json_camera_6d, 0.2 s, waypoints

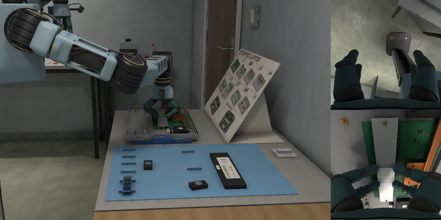R -13 35 1316, -1 96 28, 100 -1 7, 24, tips 19 -20 108, 19 20 108, -19 20 108, -19 -20 108. L -409 -287 1405, -1 96 28, 44 25 -86, 112, tips 19 66 131, 19 -66 131, -19 -66 131, -19 66 131. Base. Camera 427, 0 -96 -28
{"right": {"position": [-0.013, 0.035, 1.316], "rotation": [-0.069, -0.278, 0.958, 0.998, -0.013, 0.068], "gripper": 0.024, "thumb": [0.019, -0.020, 0.108], "index": [0.019, 0.020, 0.108], "middle": [-0.019, 0.020, 0.108], "ring": [-0.019, -0.020, 0.108]}, "left": {"position": [-0.409, -0.287, 1.405], "rotation": [0.896, -0.119, 0.429, 0.445, 0.253, -0.859], "gripper": 0.112, "thumb": [0.019, 0.066, 0.131], "index": [0.019, -0.066, 0.131], "middle": [-0.019, -0.066, 0.131], "ring": [-0.019, 0.066, 0.131]}, "base": [0.000, 0.000, 0.000]}

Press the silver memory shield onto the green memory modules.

{"right": {"position": [-0.013, 0.047, 1.318], "rotation": [-0.074, -0.278, 0.958, 0.997, -0.015, 0.073], "gripper": 0.009, "thumb": [0.019, -0.018, 0.108], "index": [0.019, 0.017, 0.107], "middle": [-0.019, 0.017, 0.106], "ring": [-0.019, -0.017, 0.107]}, "left": {"position": [-0.409, -0.287, 1.405], "rotation": [0.895, -0.120, 0.429, 0.445, 0.254, -0.859], "gripper": 0.112, "thumb": [0.019, 0.066, 0.131], "index": [0.019, -0.066, 0.131], "middle": [-0.019, -0.066, 0.131], "ring": [-0.019, 0.066, 0.131]}, "base": [0.000, 0.000, 0.000]}
